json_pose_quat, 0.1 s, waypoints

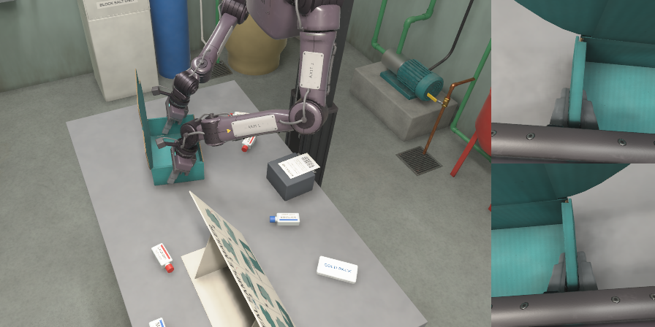R 421 -119 29, 42 -7 -91, -17 -99 0, 10. L 465 121 23, 41 -7 -91, -16 -99 0, 9. Base. Camera 651 1155 1118, -28 -65 -70, -93 37 3
{"right": {"position": [0.421, -0.119, 0.029], "rotation": [0.018, 0.973, -0.082, 0.216], "gripper": 0.010}, "left": {"position": [0.465, 0.121, 0.023], "rotation": [0.018, 0.974, -0.080, 0.210], "gripper": 0.009}, "base": [0.000, 0.000, 0.000]}

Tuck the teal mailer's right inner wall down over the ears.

{"right": {"position": [0.420, -0.118, 0.029], "rotation": [0.018, 0.973, -0.081, 0.217], "gripper": 0.008}, "left": {"position": [0.466, 0.121, 0.021], "rotation": [0.014, 0.973, -0.076, 0.216], "gripper": 0.006}}
